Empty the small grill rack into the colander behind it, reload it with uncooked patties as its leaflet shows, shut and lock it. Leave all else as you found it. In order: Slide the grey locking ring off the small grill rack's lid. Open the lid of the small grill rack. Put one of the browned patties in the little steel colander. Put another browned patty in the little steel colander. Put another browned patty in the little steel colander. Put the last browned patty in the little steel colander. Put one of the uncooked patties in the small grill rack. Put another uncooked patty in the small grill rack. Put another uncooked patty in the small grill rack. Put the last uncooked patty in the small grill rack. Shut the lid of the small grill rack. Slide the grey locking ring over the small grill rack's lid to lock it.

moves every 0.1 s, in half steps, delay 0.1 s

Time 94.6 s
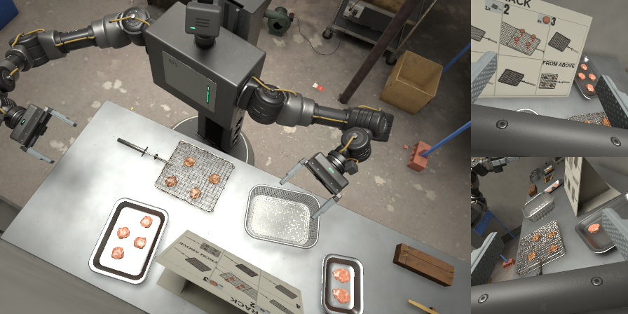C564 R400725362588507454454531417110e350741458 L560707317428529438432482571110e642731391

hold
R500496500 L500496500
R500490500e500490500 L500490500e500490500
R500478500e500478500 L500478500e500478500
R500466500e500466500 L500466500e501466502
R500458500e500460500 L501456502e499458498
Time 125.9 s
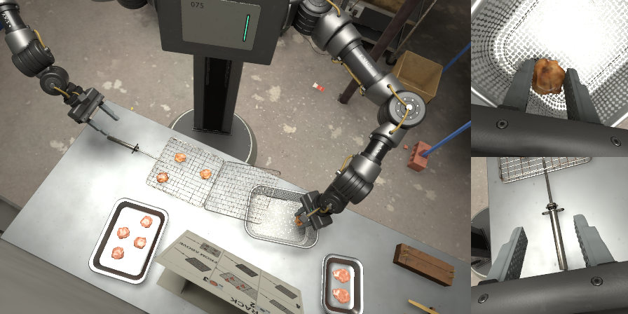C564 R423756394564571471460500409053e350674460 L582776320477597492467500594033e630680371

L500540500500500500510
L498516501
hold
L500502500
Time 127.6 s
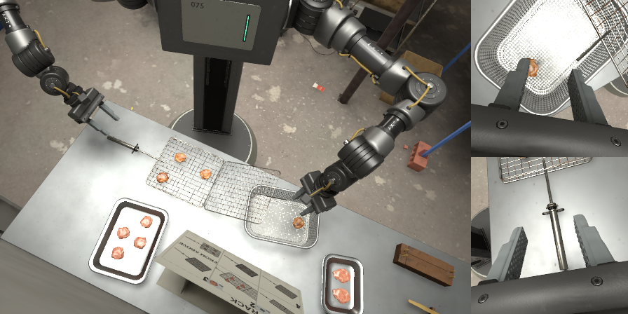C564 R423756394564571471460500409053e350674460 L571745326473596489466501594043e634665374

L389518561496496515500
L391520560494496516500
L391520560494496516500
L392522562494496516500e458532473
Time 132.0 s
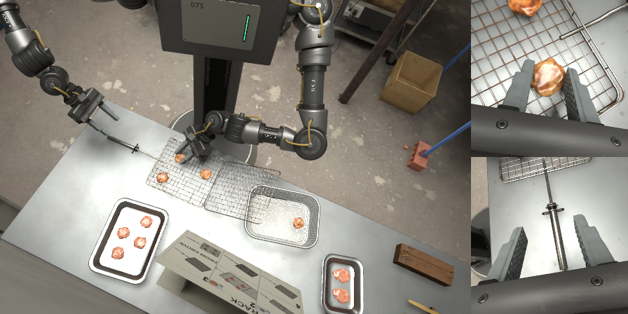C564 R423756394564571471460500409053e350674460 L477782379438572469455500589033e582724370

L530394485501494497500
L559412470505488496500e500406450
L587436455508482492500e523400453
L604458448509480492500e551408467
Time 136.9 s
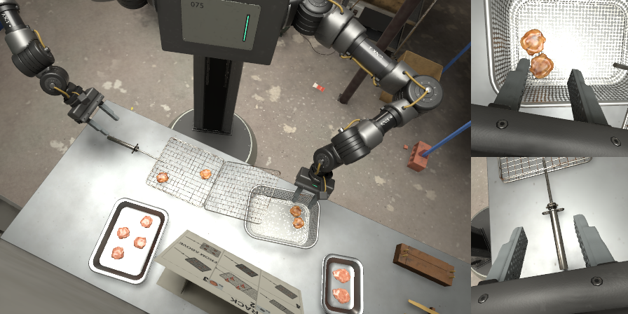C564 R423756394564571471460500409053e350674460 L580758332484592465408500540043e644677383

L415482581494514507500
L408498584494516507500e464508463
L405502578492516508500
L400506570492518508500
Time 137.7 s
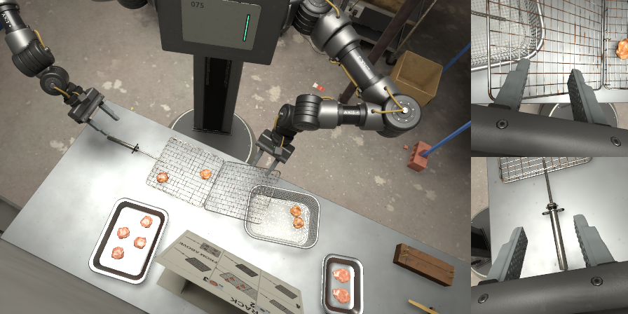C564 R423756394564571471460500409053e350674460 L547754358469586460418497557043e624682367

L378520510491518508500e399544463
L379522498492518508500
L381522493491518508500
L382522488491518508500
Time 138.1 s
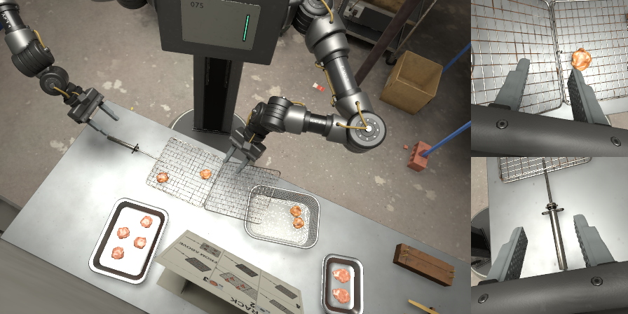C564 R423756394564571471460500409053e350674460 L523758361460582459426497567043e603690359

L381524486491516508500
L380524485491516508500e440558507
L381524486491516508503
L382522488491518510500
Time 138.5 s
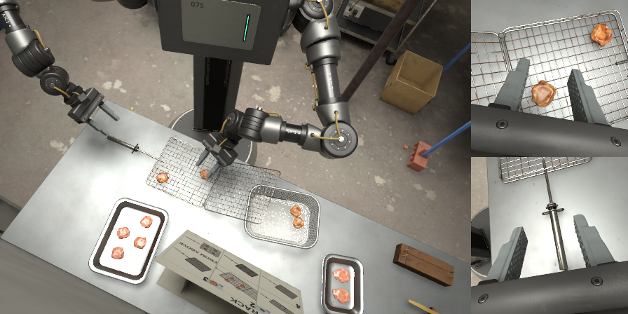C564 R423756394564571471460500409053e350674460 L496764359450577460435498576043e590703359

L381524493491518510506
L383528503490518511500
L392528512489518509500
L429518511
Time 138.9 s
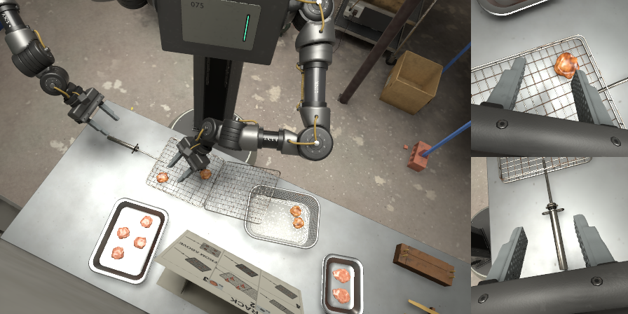C564 R423756394564571471460500409053e350674460 L473769358441572462445499583052e576711362

L471506504
hold
hold
hold
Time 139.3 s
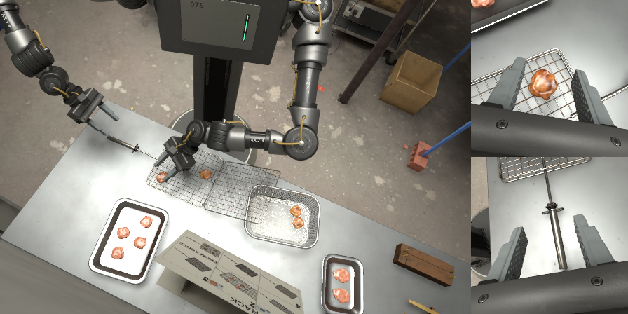C564 R423756394564571471460500409053e350674460 L463771360438569463449500586052e570714363

L500500500
L498506501
L497530499
L497556497500500500497
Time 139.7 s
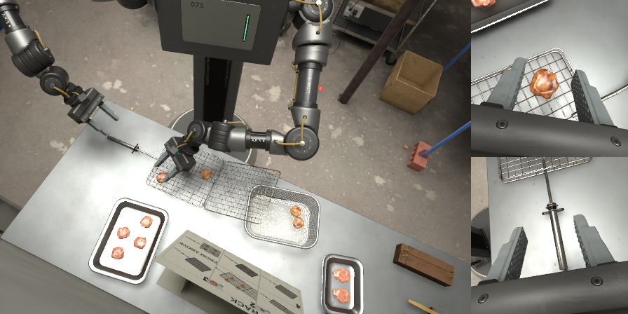C564 R423756394564571471460500409053e350674460 L464771360438569463449500586052e570715364

L499560498
L500544500
L502522499501500502497
L500508500
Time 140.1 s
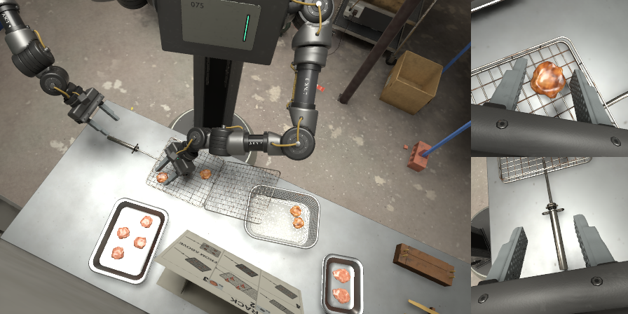C564 R423756394564571471460500409053e350674460 L463781359438569463449500586049e569719366

hold
L500500500498500501497
hold
L500498500500500500497
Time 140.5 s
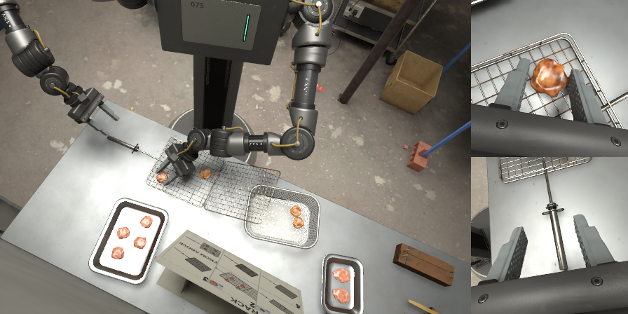C564 R423756394564571471460500409053e350674460 L463782359437569463449500586043e570720367

hold
L500500500500500500497
hold
L503500501500500500497
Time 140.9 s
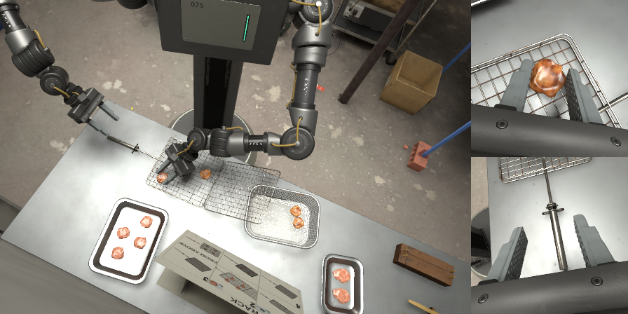C564 R423756394564571471460500409053e350674460 L463782359437568463449500586037e570720367

hold
hold
L500500500500500500497
hold
hold
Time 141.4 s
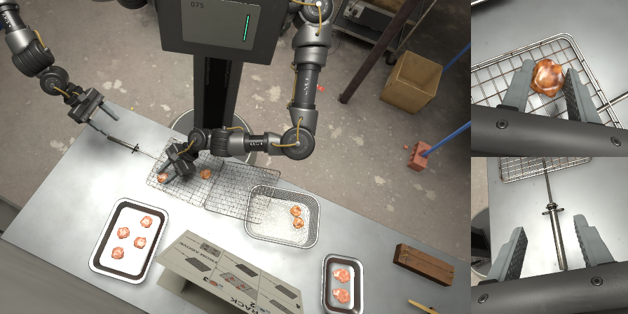C564 R423756394564571471460500409053e350674460 L463782359437568463449500586034e570720367

L500454500
L507412497e503452472
L530396483503492497500
L560416472508484494500
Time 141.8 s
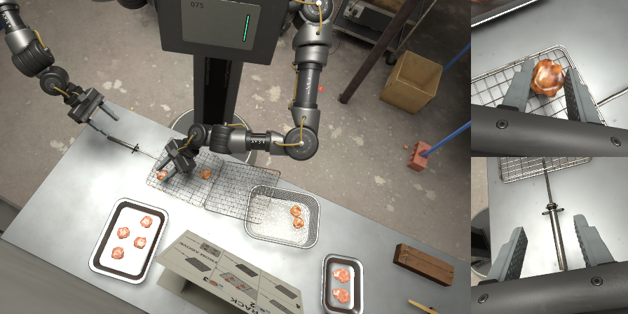C564 R423756394564571471460500409053e350674460 L464772359437569463449500586034e571716364

L586440458512478493500
L603460451514474492500
L612474447514472492500
L612478447514470492500
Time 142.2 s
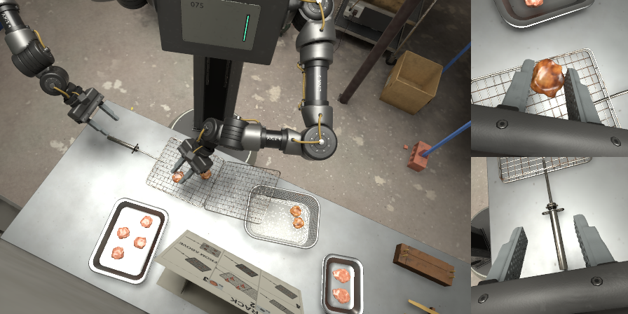C564 R423756394564571471460500409053e350674460 L481761351446574460437496577034e579706360

L612478447516470491500
L611478450516470491500
L613476449516470491500
L614478451516472491500e559444500
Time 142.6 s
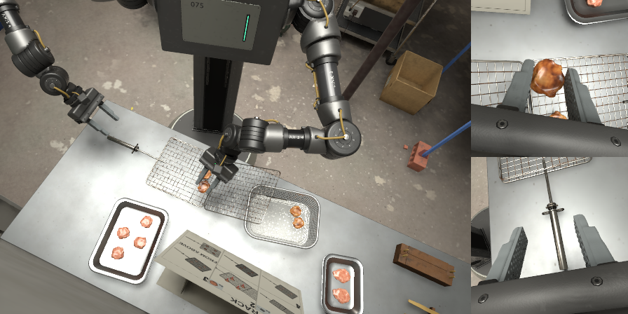C564 R423756394564571471460500409053e350674460 L499757342457580458424493565034e591698358

L611476450516472491500
L611478450513472490500
L612478451513470490500e557436506
L610480452514470492500e554434509
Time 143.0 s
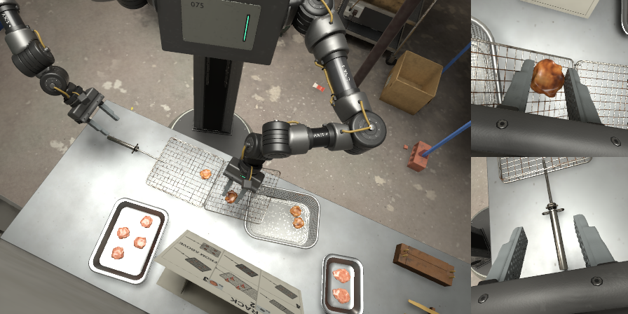C564 R423756394564571471460500409053e350674460 L524753331471587460412492546034e603688358

L611480450516470491500e553440512
L612482451516472491500e546446515
L612486451514472492500e542454517
L610488452514472492500e539458516
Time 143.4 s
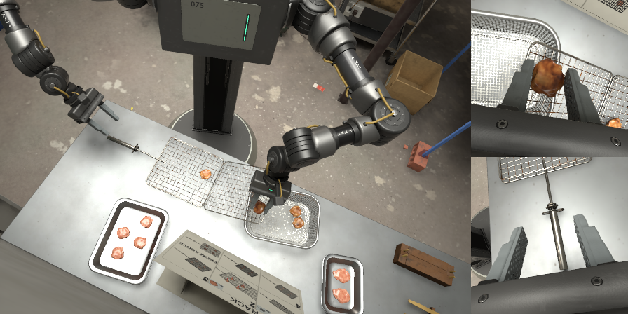C564 R423756394564571471460500409053e350674460 L545749322483592464404494528034e614676361

L610494452514472492500e529458511
L613500453516472491500e519466509
L612502451516472491500e511478506
L603504455514474492500
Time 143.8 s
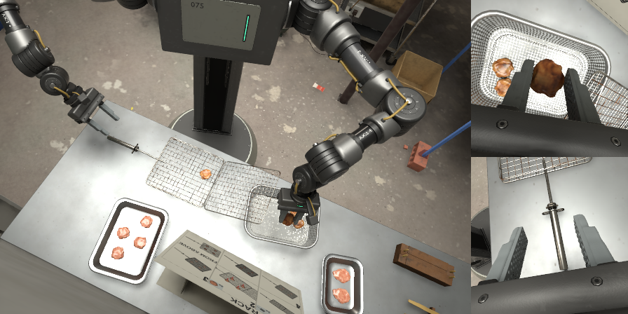C564 R423756394564571471460500409053e350674460 L567748312495596472400497508034e620668364

L570502470508482494500
hold
hold
hold
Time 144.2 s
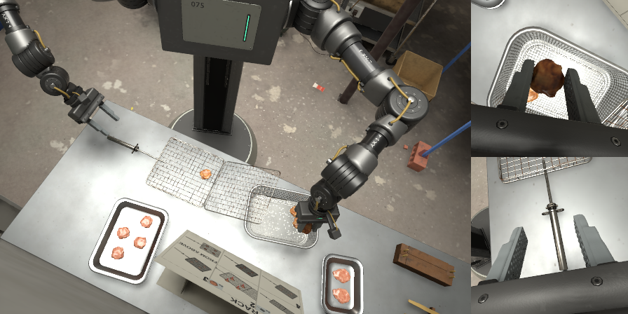C564 R423756394564571471460500409053e350674460 L579749307500597477400500498034e621667364

L498500501
hold
hold
L500502500
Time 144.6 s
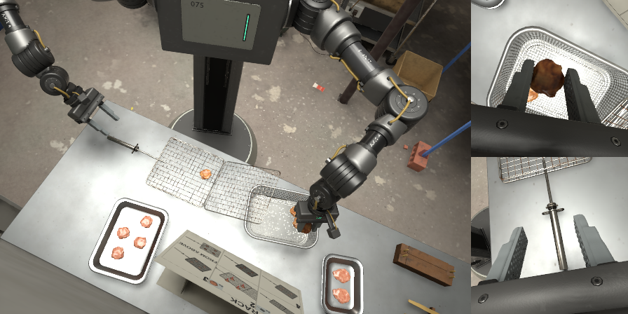C564 R423756394564571471460500409053e350674460 L579749307500597476400500498034e621667364

hold
hold
hold
L500540500
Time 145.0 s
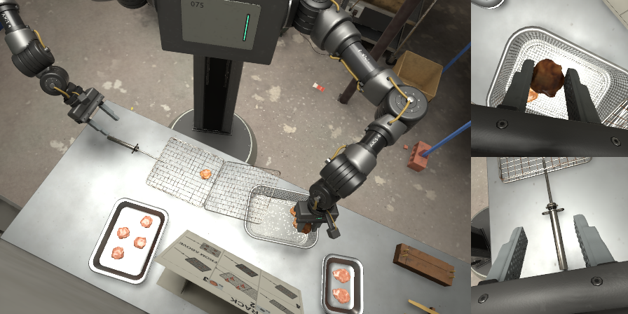C564 R423756394564571471460500409053e350674460 L579749307500597476400500498034e621668364

L500582500
L501612502
L501610502
L501608502
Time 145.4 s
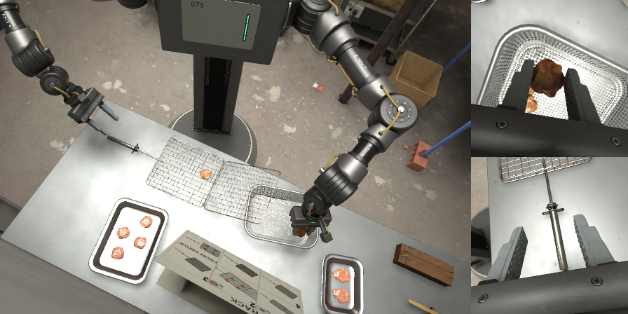C564 R423756394564571471460500409053e350674460 L578764307500597477400500498034e619675364

L501602502
L501576502
L500544500498500501510
L502518499
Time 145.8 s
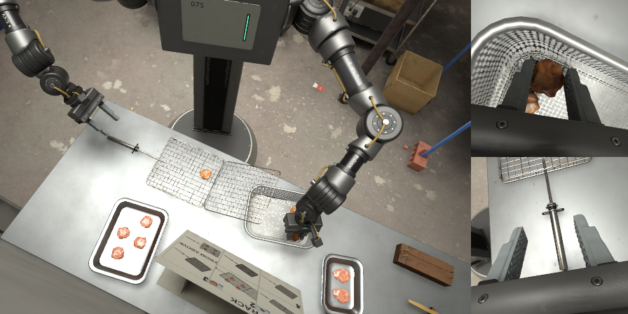C564 R423756394564571471460500409053e350674460 L579782308500597477400500498034e616687364

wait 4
L500500500
hold
L498498501
hold
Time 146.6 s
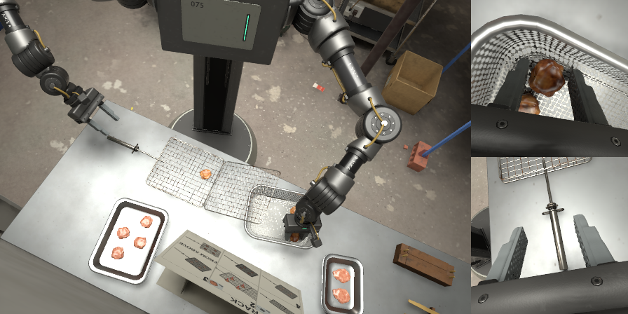C564 R423756394564571471460500409053e350674460 L579783308500597476400500498044e616688364

hold
hold
L501456502
L495412504498502501500e519444498
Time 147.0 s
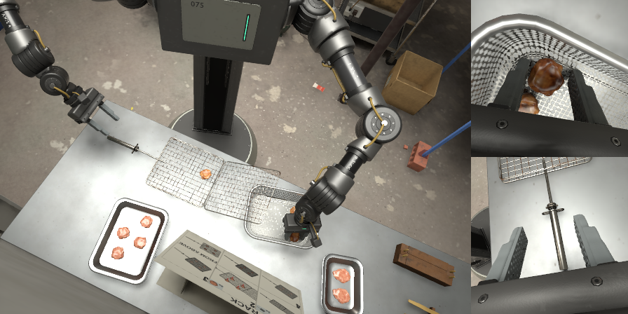C564 R423756394564571471460500409053e350674460 L578783308500597476400500498044e616688364

L478390514496508502500
L455400533493516503500
L435416546489524505500
L421430554488530507500
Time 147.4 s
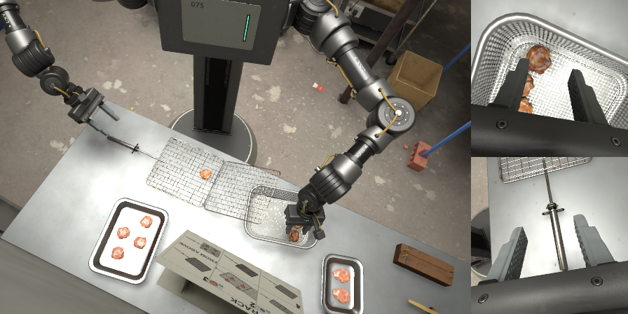C564 R423756394564571471460500409053e350674460 L574765311498596473400499503044e621677365

L413446562486532508500
L408458564486536508500
L402474566484536509500
L402490566484538509500e487508490
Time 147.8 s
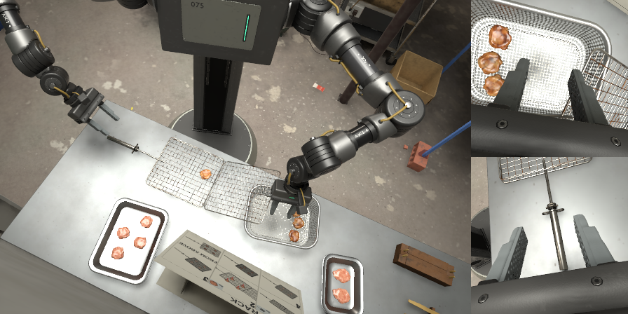C564 R423756394564571471460500409053e350674460 L558754322487593466403495524044e623673365

L403508568485536511500
L403520568485536511500
L405532567484536509500
L409540566484536509500
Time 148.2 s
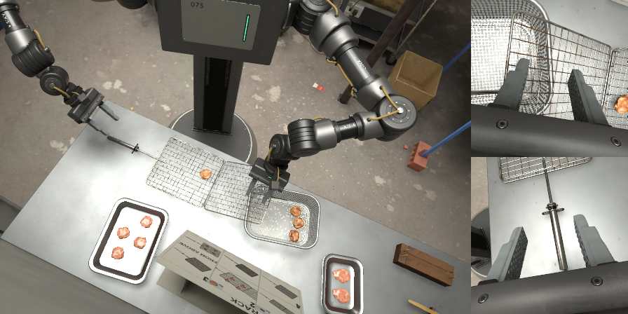C564 R423756394564571471460500409053e350674460 L539754335472588461412493548044e619678363

L409544566484536509500
L409546566485536511500e472578506
L409544566485534511500
L408544568484534509508
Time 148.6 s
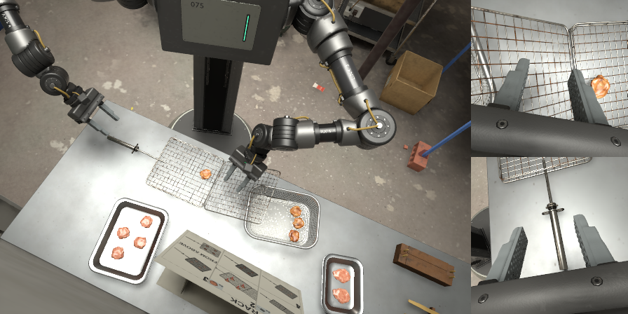C564 R423756394564571471460500409053e350674460 L521762348458582461427495568044e612691363

L408540568482536510500
L412534564484534509500
L442522543490522507500
L475508517495510504500
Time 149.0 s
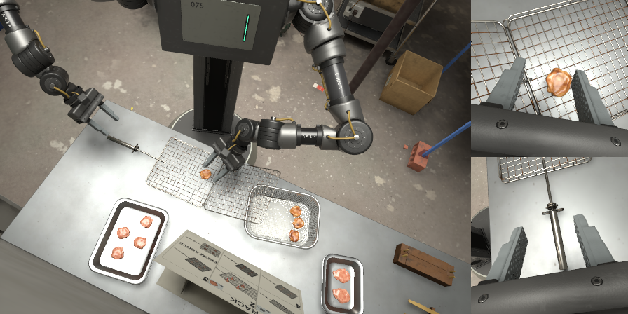C564 R423756394564571471460500409053e350674460 L503770361444575464445499583052e605708366

hold
hold
hold
hold
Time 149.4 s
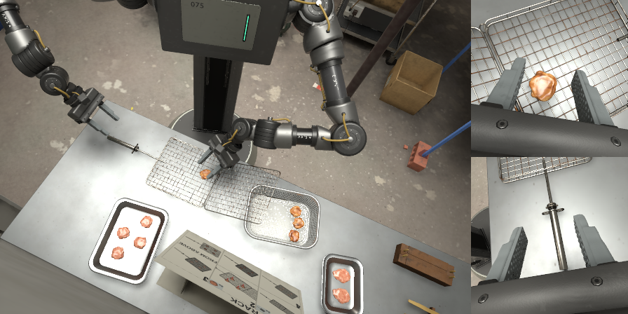C564 R423756394564571471460500409053e350674460 L500771363442573465449500586052e604711367

hold
L503530501
L505558502500500500497e512540528
L505564502
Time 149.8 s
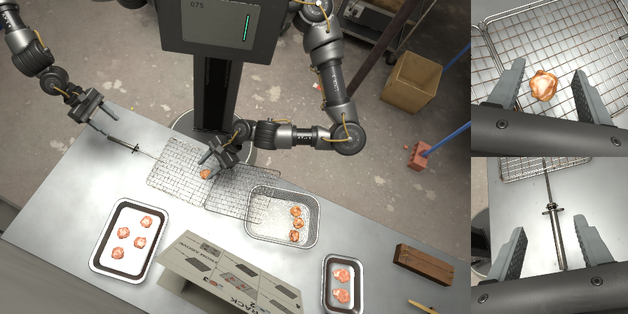C564 R423756394564571471460500409053e350674460 L500775363442573465449500586052e605713368

L503544501
L500522500500500500497
hold
hold
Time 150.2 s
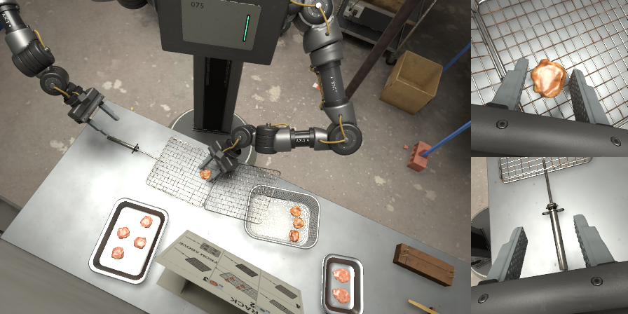C564 R423756394564571471460500409053e350674460 L501782363442573465449500586046e606719373

L500500500498500501497
hold
L501500502500500500497
hold
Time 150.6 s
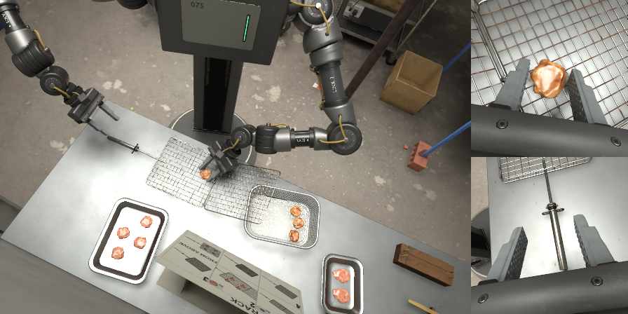C564 R423756394564571471460500409053e350674460 L501782363441573465449500586043e606719373

L500500500500500500497
hold
L500500500500500500497
hold
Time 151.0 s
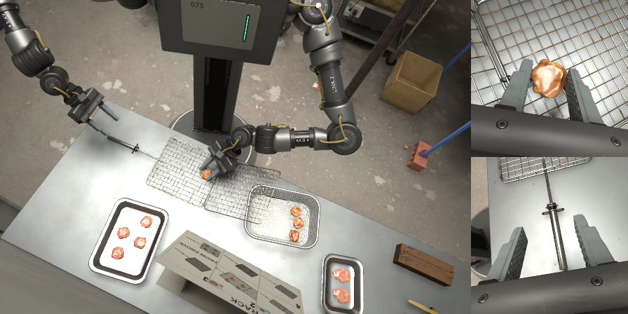C564 R423756394564571471460500409053e350674460 L501782363442573465449500586036e606719373

hold
L500500500500500500497
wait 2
R518508457499514498500 L502452499
R537514414499530498500e505522421 L507408497
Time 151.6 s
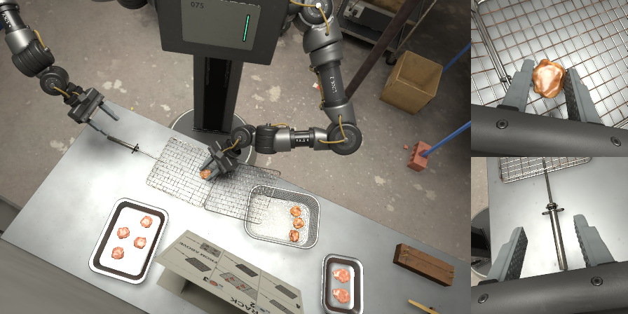C564 R423756394564571471459500409053e350674460 L501782364442573465449500586034e606719373

R549520387499538498500 L532392479503504497500
R547520383500540500500 L562414467505506491500
R546520386500542500500 L589436453505506487500e556386478
R547516388497542499500 L602452449506508484500
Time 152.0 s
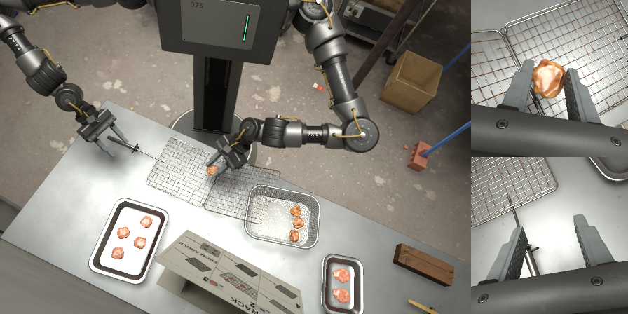C564 R431760373556570456438500421053e352679443 L508764359443575467451500587034e609703366

R548516390497542499500 L610462446508508483500
R547518388497542499500e550536389 L611464443509508485500
R546520386498542501500 L610466441509508485500
R545520387498542501500 L611466443509510485500
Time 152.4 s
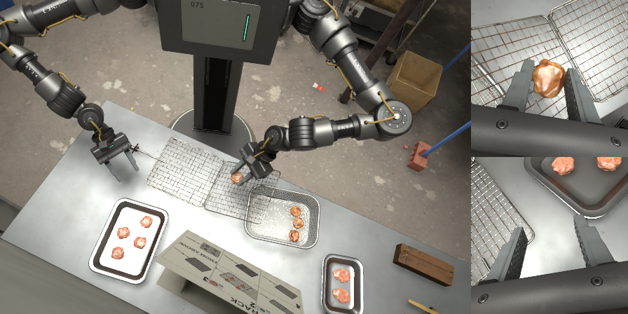C564 R441764351542569442419500441053e359687422 L529756349449582474456501590034e624686368

R545520389498542501500 L609466444506510484500
R545520389497542499500 L609464444506510484500
R544526391499542498500 L607466445506508484500e535450526
R541528399499538498500 L609464444508508483500
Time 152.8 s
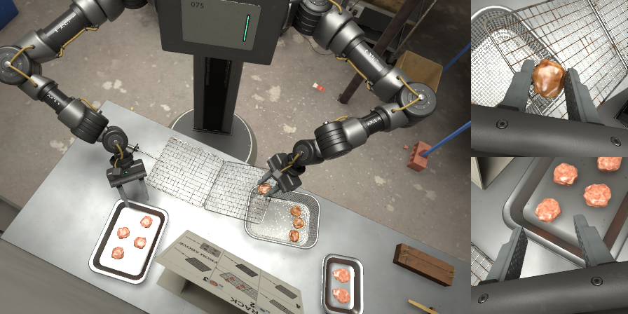C564 R449768329525569432406500465053e373694402 L550749338456588481462501592034e635675374

R529520435500526500500 L607466445508508483500
R512508473 L600468448507508486500
L564478468
L528488488
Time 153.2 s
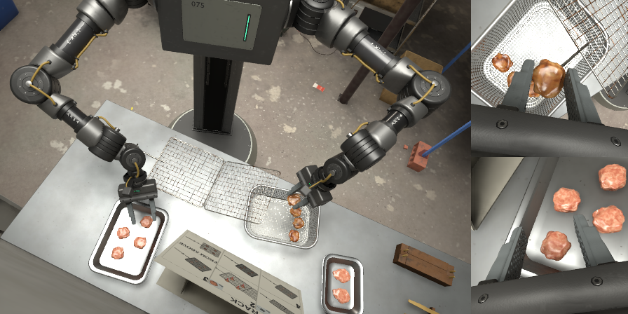C564 R454771318515569429402500480053e386698391 L568744328463592487466500594034e639667377

hold
L499500498499500498500
hold
L500520500
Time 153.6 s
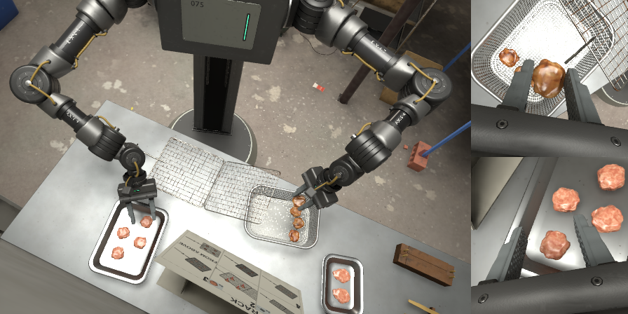C564 R454771318515569429402500480053e386698391 L572742327464593488467500594034e639666378

L500556500
L500586500
L500598500
L500598500e487544490
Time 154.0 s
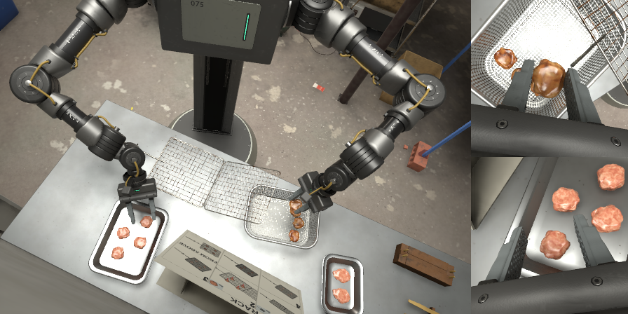C564 R454771318515569429402500480053e386698391 L572753327465593488467500595034e638671377

L501598502
L500594500
L501594502
L501582502
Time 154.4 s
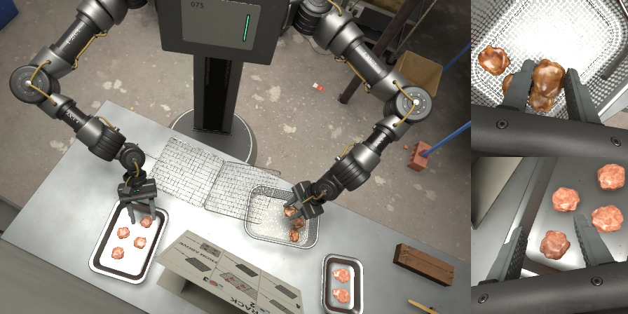C564 R454771318515569429402500480053e386699391 L572772327465593488467500594034e636680375

L500558500
L500528500500500500510
L498510501
hold
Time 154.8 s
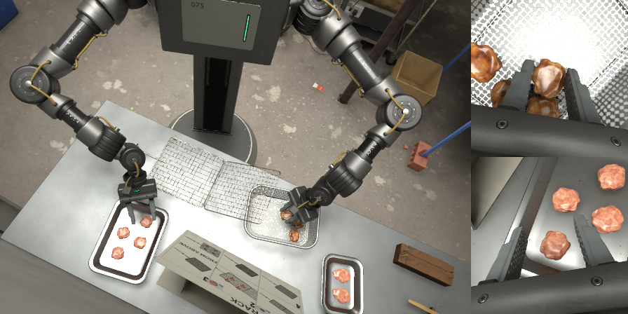C564 R454771318515569429402500480053e386699391 L572783327464593488467500595035e633687375

L500500500
hold
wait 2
R501530502e508512499
R502558504498500501497
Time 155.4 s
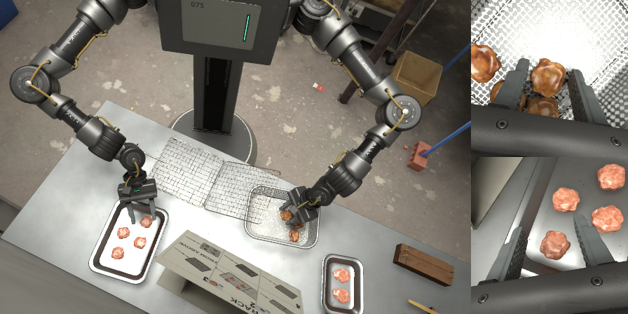C564 R454771318515569429402500480053e386699391 L572783327465593488467500595044e633687375

R500564504
R499546503
R501522502
R501508502500500500497
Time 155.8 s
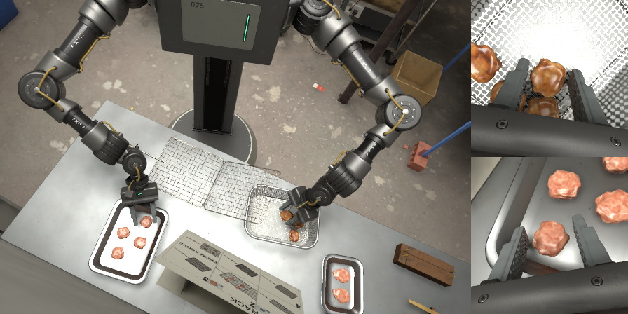C564 R454781318515568428402500480050e388704392 L572783327465593488467500595044e633687375

hold
R500500500500500500497
hold
R500500500500500500497
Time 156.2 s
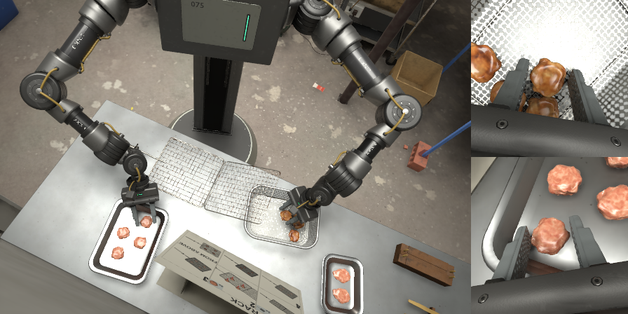C564 R454782319515568428402500480044e389705392 L572783327465593488467500595044e633687375

hold
R500500500500500500497
hold
R500500500500500500497
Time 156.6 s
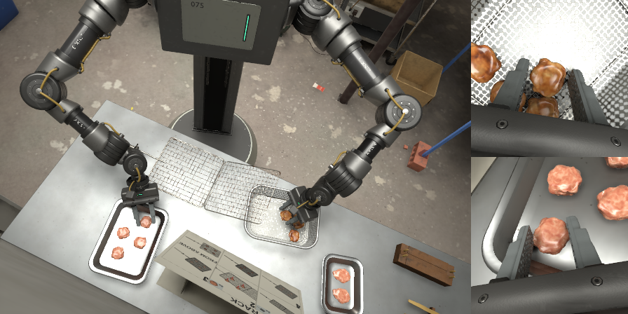C564 R454782319515568428402500480038e389705392 L572783327465593488467500595044e633687375

hold
R500500500500500500497
hold
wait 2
R501452502 L500456500
